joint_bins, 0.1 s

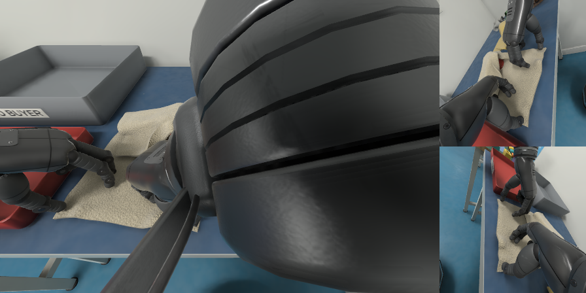R joints 139 21 -78 123 -92 71 -128, 419 70 803, 0 0 -100, 54 84 0, 54, tips 15 12 124, 24 82 125, 6 82 126, -10 41 66, -21 39 59. L joints 137 78 -75 132 110 -74 10, 441 219 802, 0 0 -100, -65 76 0, 54, tips 15 -12 125, 23 -81 125, 6 -81 125, -10 -40 66, -22 -39 59. Torso joints 20. Base. Head 0 20. Camera 331 2 1033, 66 0 -75, 0 -100 0

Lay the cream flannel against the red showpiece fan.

128 128 128 128 127 128 128 144 128 128 128 128 128 128 128 128 128 128 128 128 128 128 128 127 128 128 128 127 129 128 143 128 128 128 128 128 128 128 128 128 128 128 128 128 128 128 128 128 128 128 128 128
